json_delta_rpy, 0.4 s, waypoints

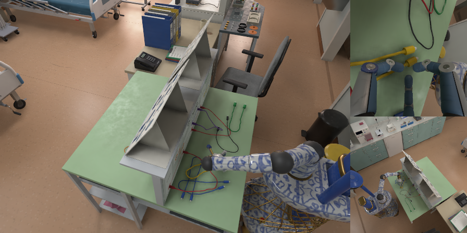R 477 75 35, -26 -62 -74, -94 0 33, 22, tips 0 -19 132, 16 9 133, -17 10 132. Base. Camera 527 788 1185, 21 -62 -75, -95 -32 0

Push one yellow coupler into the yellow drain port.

{"arm": {"position": {"x": -1.8, "y": -0.3, "z": -6.2}, "rotation": {"roll": 0.0, "pitch": 0.2, "yaw": 3.7}, "thumb": {"thumb_x": 0.0, "thumb_y": -0.4, "thumb_z": 0.2}, "index": {"index_x": 0.2, "index_y": 0.2, "index_z": 0.1}, "middle": {"middle_x": 0.1, "middle_y": 0.0, "middle_z": 0.1}}}
